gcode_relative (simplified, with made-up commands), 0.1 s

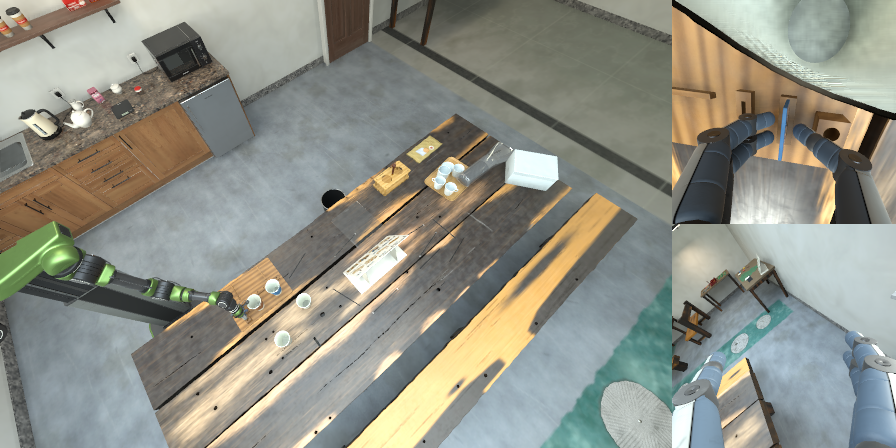R 579 -656 825, 84 -20 -51, -42 -83 -37, 126, tips 0 -75 146, 12 74 147, -12 74 147. L 470 571 47, -12 0 -99, 99 2 -12, 20, tips 0 19 145, 12 -18 146, -12 -18 146. Base. Camera 1154 931 1850, -39 24 -89, 62 78 -6

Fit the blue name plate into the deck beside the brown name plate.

T2 G91 G1 X0.4 Y-0.5 Z-0.2 A0.0 B0.0 C0.0 S18.2
T2 M100 (thumb) 0.0 -2.0 0.0
T2 M100 (index) 0.0 1.5 0.0
T2 M100 (middle) 0.0 1.6 0.0
